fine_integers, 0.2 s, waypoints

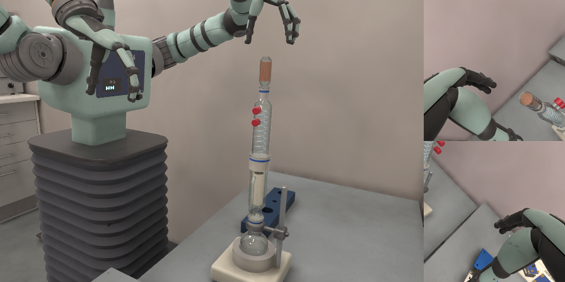R 397 -320 444, 0 0 -100, 100 0 0, 81, tips 13 -10 103, 18 89 104, 3 90 105. L 544 -32 540, 0 0 -100, -100 0 0, 78, tips 13 5 104, 20 -85 105, 5 -85 105. Base. Camera 774 -661 496, -48 84 -26, 87 50 2
39695,-31988,44414,-22170,-22199,-13,8060,1260,-1032,10330,1784,8897,10429,338,8961,10529,54405,-3208,54048,-22206,22196,-8,7784,1273,534,10421,2019,-8510,10514,542,-8509,10530,0,0,0

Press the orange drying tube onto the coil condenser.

39730,-31844,44445,-22180,-22201,8,8060,1258,-1031,10331,1785,8896,10429,337,8960,10529,53325,1176,54295,-22232,22204,44,8060,1270,1010,10291,2019,-8910,10414,530,-8943,10485,1,4,-2
